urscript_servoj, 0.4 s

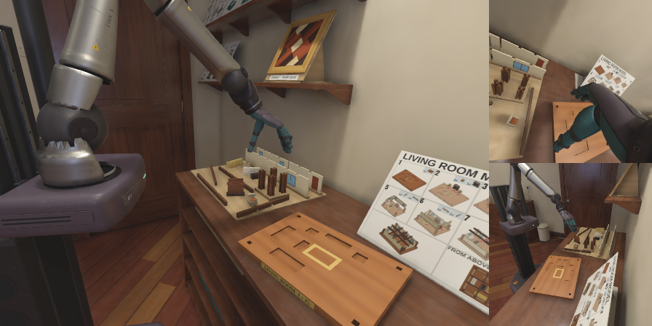R joints -40 22 -13 110 -38 20 62, 515 204 259, 0 0 -100, 100 0 0, 96, tips 15 -12 123, 21 106 124, 4 106 125, -13 107 122, -28 104 102. Torso joints 695. Base. Camera 324 -520 460, 15 94 -32, 99 -15 2
servoj([-0.7067, 0.3781, -0.2340, 1.9185, -0.6665, 0.3514, 1.0863])
rq_move(0)
set_thumb([0.015, -0.012, 0.123])
set_index([0.021, 0.106, 0.124])
set_middle([0.004, 0.106, 0.125])
set_ring([-0.013, 0.107, 0.122])
set_little([-0.028, 0.104, 0.102])
set_torso([0.695])
set_base([0.000, 0.000, 0.0000])

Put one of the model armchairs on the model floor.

servoj([-0.7099, 0.3773, -0.2356, 1.9190, -0.6687, 0.3527, 1.0892])
set_base([-0.004, 0.076, 0.0714])
